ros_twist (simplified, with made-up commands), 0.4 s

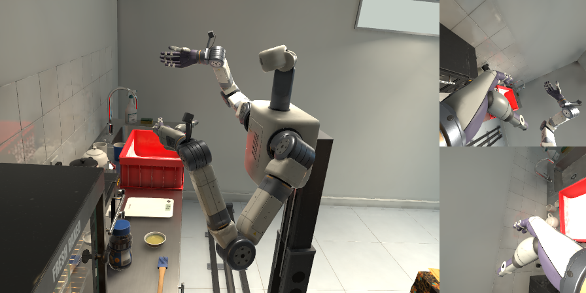R 433 -429 711, 97 19 13, 23 -90 -36, 96, tips 15 -12 123, 21 106 124, 4 106 125, -13 107 122, -28 104 102. L 423 71 538, -35 -93 13, -93 36 11, 96, tips 15 12 123, 23 -106 124, 6 -106 125, -10 -40 66, -21 -39 60. Base. Camera 534 1160 865, -22 -91 -34, -98 20 9

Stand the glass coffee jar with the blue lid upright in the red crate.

right_twist: {linear: {x: 0.000, y: 0.000, z: 0.000}, angular: {x: 0.00, y: 0.00, z: 0.00}}
right_gripper: {position: 0.096}
right_thumb: {thumb_x: 0.000, thumb_y: 0.000, thumb_z: 0.000}
right_index: {index_x: 0.000, index_y: 0.000, index_z: 0.000}
right_middle: {middle_x: 0.000, middle_y: 0.000, middle_z: 0.000}
right_ring: {ring_x: 0.000, ring_y: 0.000, ring_z: 0.000}
right_little: {little_x: 0.000, little_y: 0.000, little_z: 0.000}
left_twist: {linear: {x: 0.000, y: 0.000, z: 0.000}, angular: {x: 0.00, y: 0.00, z: 0.00}}
left_gripper: {position: 0.096}
left_thumb: {thumb_x: 0.000, thumb_y: 0.000, thumb_z: 0.000}
left_index: {index_x: 0.000, index_y: 0.000, index_z: 0.000}
left_middle: {middle_x: 0.000, middle_y: 0.000, middle_z: 0.000}
left_ring: {ring_x: 0.000, ring_y: 0.000, ring_z: 0.000}
left_little: {little_x: 0.000, little_y: 0.000, little_z: 0.000}
cmd_vel: {linear: {x: -0.033, y: -0.270}, angular: {z: 0.062}}
